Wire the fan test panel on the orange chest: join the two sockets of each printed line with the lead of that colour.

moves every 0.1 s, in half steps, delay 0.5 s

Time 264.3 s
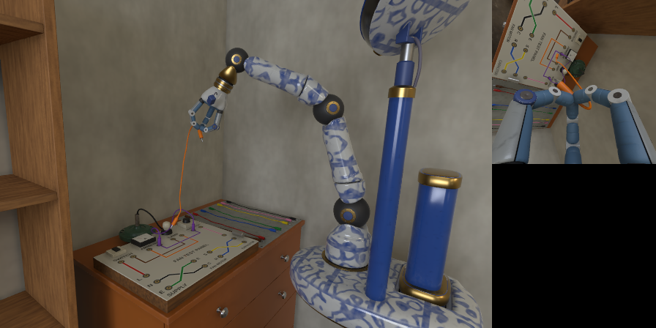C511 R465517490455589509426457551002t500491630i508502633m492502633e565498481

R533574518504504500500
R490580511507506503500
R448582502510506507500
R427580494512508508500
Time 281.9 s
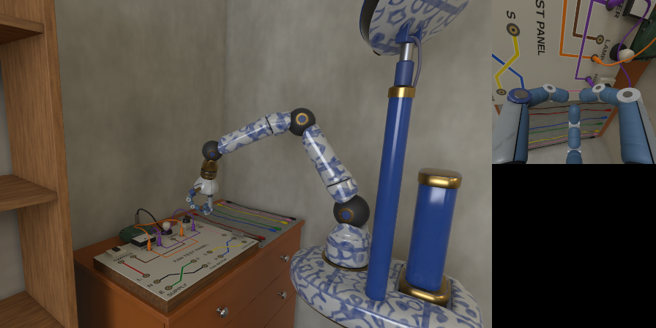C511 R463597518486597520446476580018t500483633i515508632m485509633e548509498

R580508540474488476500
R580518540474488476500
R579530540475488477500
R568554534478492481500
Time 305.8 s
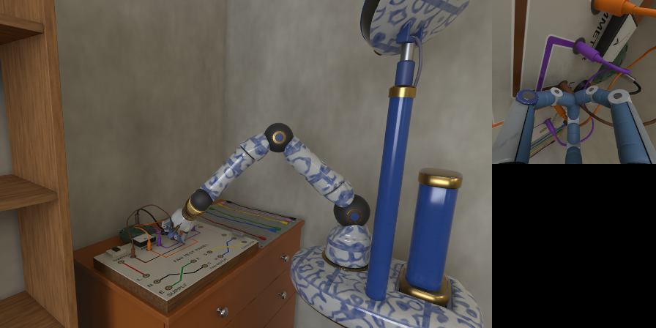C511 R434618514449569551452428549001t500493630i508503633m492504633e527522482

R548430459499500497500
R551436476491502487500
R547450498482502478500
R543466516477500474500
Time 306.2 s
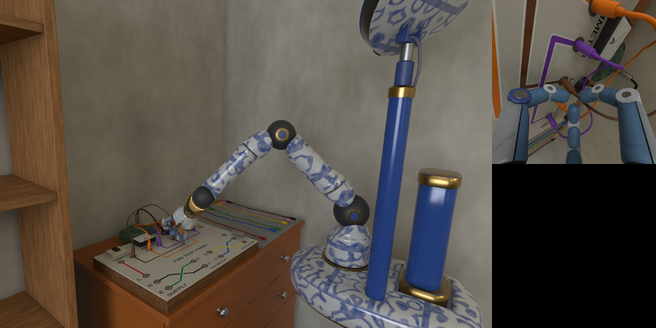C511 R436614511449569551451428549017t500483633i515509633m486508632e529519482

R543474525476498471500
R548482529474498470500
R556490536474498470500
R566496543474496470500
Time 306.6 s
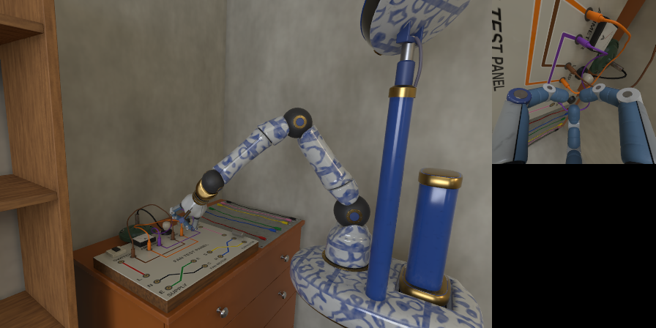C511 R447601505454574548448433553018t500483633i515508633m485508633e541509480

R575500547476496471500e528502549
R578502550474496470500
R578504550474496470500
R577504548474496470500
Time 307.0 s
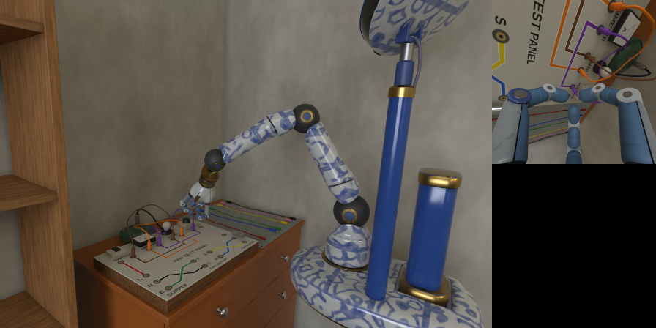C511 R458597510470590533435456562018t500483633i515508633m485508633e549506488

R579504549476496471500
R578504550476496471500
R578506550474496472500
R578514550474496472500
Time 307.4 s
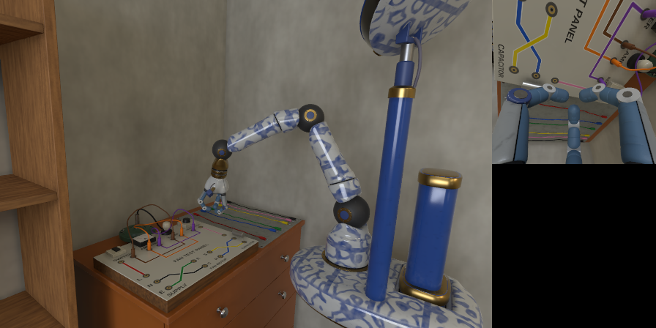C511 R475597519490598515426483565018t500483633i515508633m485508633e555505498

R579524549474496472500
R571550542479498474500
R558576536483498479500
R548590529485498484500e486552558
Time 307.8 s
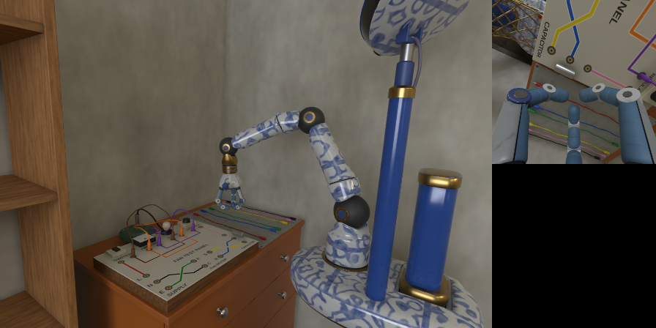C511 R492598529510599497423510563018t500483633i515508633m485508633e558507506

R540590523488498488500e488552554
R530570516493500492500
R519546511496500494500
R509522504
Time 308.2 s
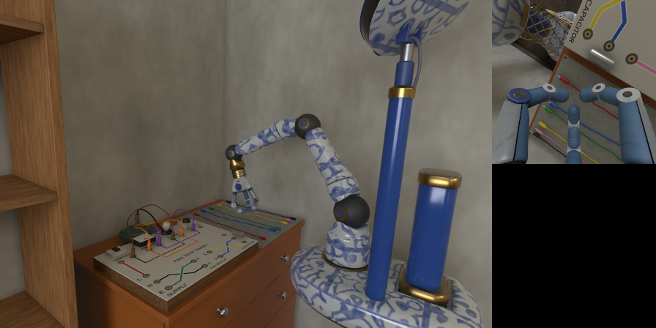C511 R509606538529594480426535558018t500483633i515508633m485508633e558513517

R502506501
R500500500500500500500
hold
R501502498
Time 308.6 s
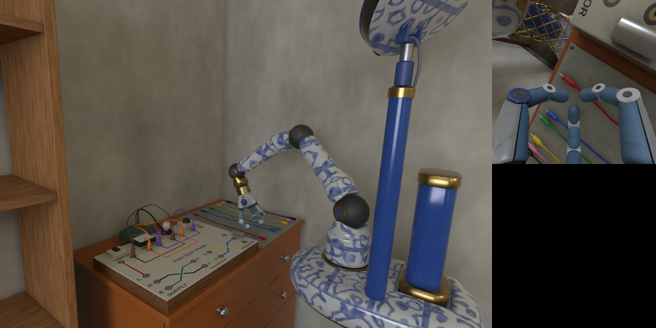C511 R517623542537589472429546554018t500483633i515508633m485508633e555524527

R511512492
R520522485
R521532483
R517538488499502502500
R510532494
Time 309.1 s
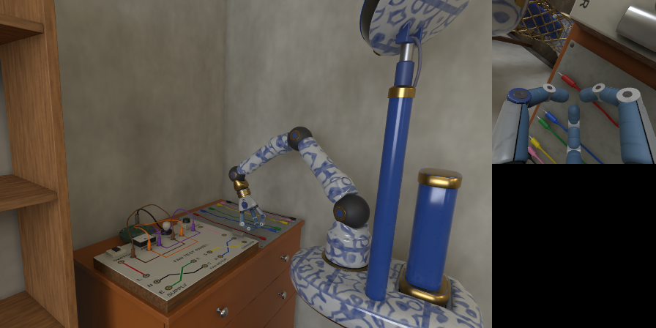C511 R518625543538588472430547553018t500483633i515508633m485508633e554526529

R504522497
R500512500
Rt500504501i496498500m504498500
Rt500504501
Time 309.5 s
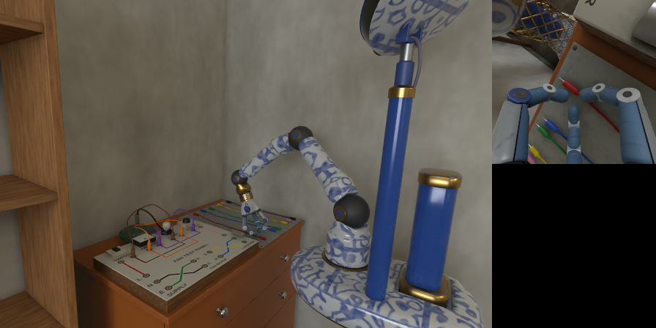C511 R521630540538588472430547553018t500483633i515508633m485508633e555526529

Ri496499500m504499500
Ri496498500m504498500
Ri498499500m500501500
Rt500499501i499500500m501500500
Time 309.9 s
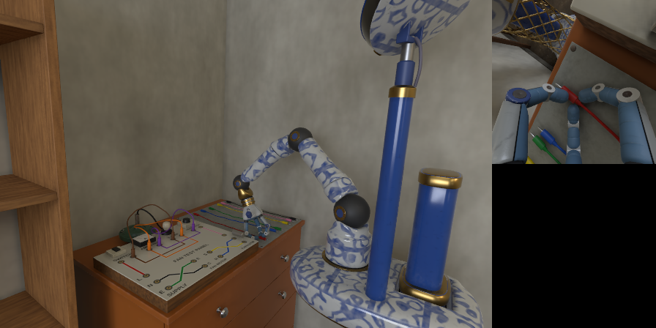C511 R522634539537588471430547554018t500482632i515508632m486507632e555527530

Rt500501500i497499498m503499498
Rt500502500i495498497m505497497
Rt500503500m505498497
Ri495498497
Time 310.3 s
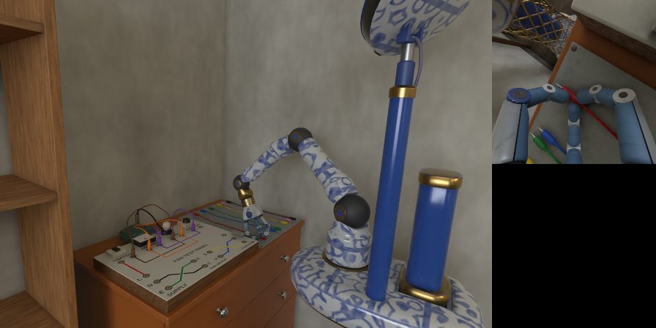C511 R523634539537588471430547554012t500483631i511506633m489506633e555527530

Rt500504499i494498496m506498496
Rt500505499i493497496m507497496
hold
R501492498
R501464498
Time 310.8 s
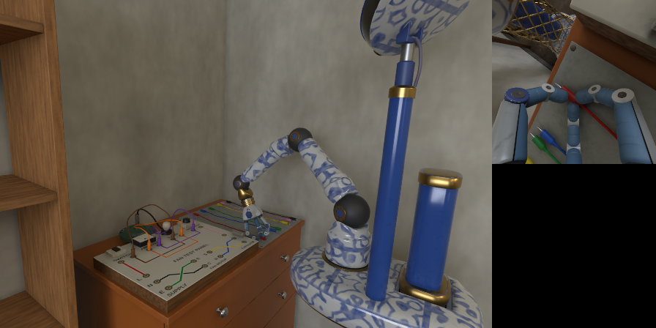C511 R522634539537588471430547554012t500482631i511505632m489505632e555527530

R503430499503500504500t500502501i493498496m507497496
R505404498506500510500t500502500i493498496
R506390496507500512500t500502500i493497496m508497496
R506386496509500513500t500502500e553436441
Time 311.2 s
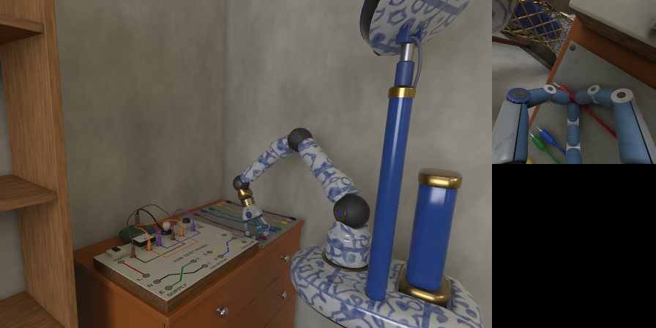C511 R522634540537588471430547554008t500485629i509504632m490504632e555527530

R508386497510500511500i492497495m508497495
R509386495510500511500t500501500m508498495
R507386494509500513500t500501501i491498495m509498495
R506386496509500513500
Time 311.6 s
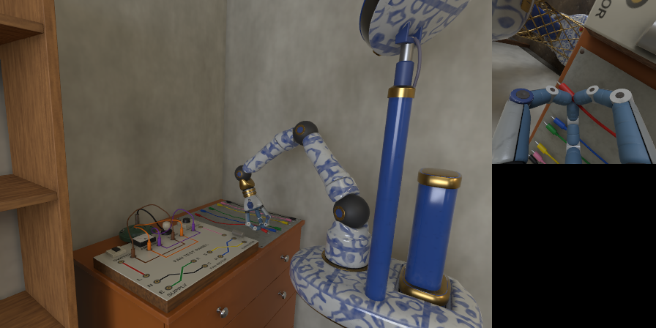C511 R523621539534590474428543555005t500488630i509504632m491503632e560518524

R506386496509500513500
R506386496511500514500t500501500i491497494m509497494
R498390504513500515500i490497494
R485396513514500518500m510497494
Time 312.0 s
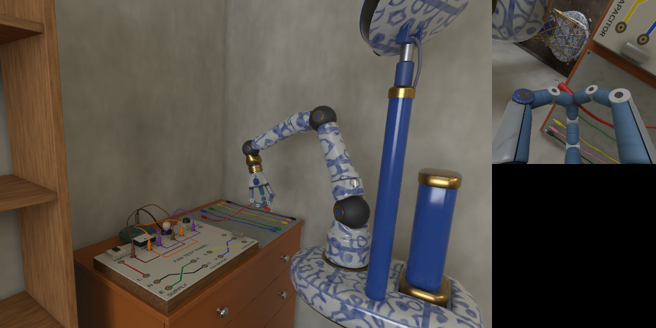C511 R524596538524595481424531558003t500490629i509502632m491502632e571504509

R467412527516500523500t500502500
R452434541517500524500
R437456552519500525500
R430478558519500525500
